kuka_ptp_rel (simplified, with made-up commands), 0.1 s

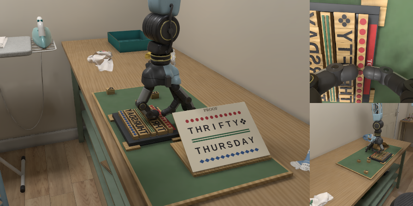R joints -30 73 0 114 -1 -8 10, 474 238 45, 1 0 -100, 93 36 1, 7, tips 0 -17 158, 30 103 172, 0 13 160, -30 103 172. Torso joints 843. Camera 452 -630 484, 0 91 -41, 100 0 1

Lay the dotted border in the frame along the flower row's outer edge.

GRIP(7.3)
SET_thumb({thumb_x 0.0, thumb_y -1.0, thumb_z -1.0})
SET_middle({middle_x 0.0, middle_y 2.0, middle_z 0.1})
